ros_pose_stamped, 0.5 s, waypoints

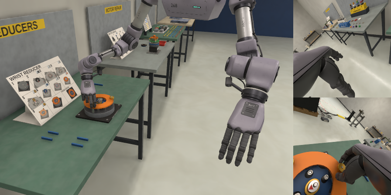R 423 -356 95, 0 -2 -100, 60 80 -2, 30, tips 15 24 125, 22 69 125, 5 69 125, -11 40 66, -27 37 59. L 592 424 300, 0 0 -100, -100 0 0, 96, tips 15 12 123, 26 -105 124, 5 -106 125, -16 -106 122, -40 -102 103. Base. Camera 1125 490 692, -73 -50 -46, -57 82 3
right_pose: {position: {x: 0.4230, y: -0.3558, z: 0.0950}, orientation: {x: 0.318, y: 0.948, z: -0.009, w: 0.003}}
right_gripper: {position: 0.0298}
right_thumb: {thumb_x: 0.0148, thumb_y: 0.0244, thumb_z: 0.1246}
right_index: {index_x: 0.0224, index_y: 0.0689, index_z: 0.1250}
right_middle: {middle_x: 0.0050, middle_y: 0.0694, middle_z: 0.1251}
right_ring: {ring_x: -0.0113, ring_y: 0.0398, ring_z: 0.0663}
right_little: {little_x: -0.0270, little_y: 0.0374, little_z: 0.0592}
left_pose: {position: {x: 0.5925, y: 0.4244, z: 0.2997}, orientation: {x: -0.707, y: 0.707, z: 0.000, w: 0.000}}
left_gripper: {position: 0.0960}
left_thumb: {thumb_x: 0.0151, thumb_y: 0.0120, thumb_z: 0.1231}
left_index: {index_x: 0.0259, index_y: -0.1054, index_z: 0.1244}
left_middle: {middle_x: 0.0050, middle_y: -0.1062, middle_z: 0.1253}
left_ring: {ring_x: -0.0161, ring_y: -0.1063, ring_z: 0.1217}
left_little: {little_x: -0.0397, little_y: -0.1020, little_z: 0.1032}
base: {forward: 0.0000, left: 0.0000, turn_left: 0.000}

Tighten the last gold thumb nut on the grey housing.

right_pose: {position: {x: 0.4236, y: -0.3559, z: 0.0969}, orientation: {x: 0.084, y: 0.996, z: 0.001, w: -0.001}}
right_gripper: {position: 0.0300}
right_thumb: {thumb_x: 0.0147, thumb_y: 0.0242, thumb_z: 0.1238}
right_index: {index_x: 0.0225, index_y: 0.0689, index_z: 0.1249}
right_middle: {middle_x: 0.0050, middle_y: 0.0689, middle_z: 0.1251}
right_ring: {ring_x: -0.0113, ring_y: 0.0398, ring_z: 0.0664}
right_little: {little_x: -0.0273, little_y: 0.0374, little_z: 0.0593}
left_pose: {position: {x: 0.5926, y: 0.4247, z: 0.2999}, orientation: {x: -0.707, y: 0.707, z: 0.000, w: 0.000}}
